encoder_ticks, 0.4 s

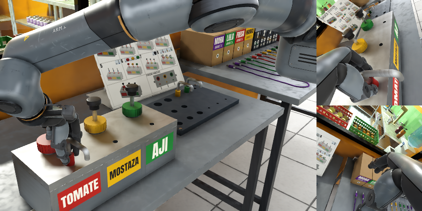R joints 12 79 31 132 74 -113 57, 433 -395 467, -1 0 -100, 90 -43 -1, 96, tips 17 -13 122, 29 106 123, 6 107 125, -18 107 121. L joints 35 102 -60 80 150 -68 -93, 417 542 148, -6 -3 -100, -43 90 -1, 16, tips 17 -29 123, 25 -62 125, 6 -62 125, -14 -43 56. Torso joints 691. Base. Camera -67 908 543, 51 -74 -43, -82 -58 3
2187,2945,2397,3551,2889,763,2692,96,17,-13,122,29,106,123,6,107,125,-18,107,121,2442,3214,1362,2963,3750,1275,988,16,17,-29,123,25,-62,125,6,-62,125,-14,-43,56,691,0,0,2048

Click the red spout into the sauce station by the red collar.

2186,2944,2397,3552,2888,763,2692,96,17,-13,122,29,106,124,6,107,125,-18,107,121,2442,3216,1362,2964,3750,1274,989,28,17,-22,123,26,-71,125,6,-70,125,-14,-42,60,691,0,0,2048
